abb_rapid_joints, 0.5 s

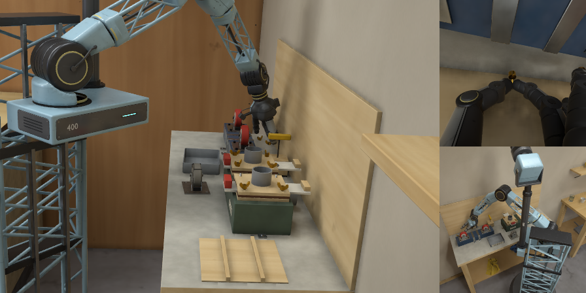R joints -76 56 5 84 -30 20 -37, 245 850 63, 17 35 -92, -79 61 9, 0, tips 0 -12 175, 30 109 170, 0 9 177, -30 109 170. Torso joints 661. Camera 1332 -962 672, -57 77 -30, 79 61 6
MoveAbsJ [-76.1,56.0,5.3,84.4,-30.0,19.8,-36.5], vmax, fine, tool0;
g_MoveTo 0.0;
Set_thumb [0.0,-12.3,174.9];
Set_index [30.3,108.7,169.8];
Set_middle [0.0,8.8,177.2];
Set_ring [-30.3,108.7,169.9];
Set_torso [661.0];

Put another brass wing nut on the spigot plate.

MoveAbsJ [-68.7,42.6,11.5,93.1,-28.6,24.9,-42.8], vmax, fine, tool0;
g_MoveTo 0.5;
Set_thumb [0.0,-2.7,170.8];
Set_index [30.3,108.4,170.7];
Set_middle [0.0,-5.8,170.6];
Set_ring [-30.3,102.1,173.5];
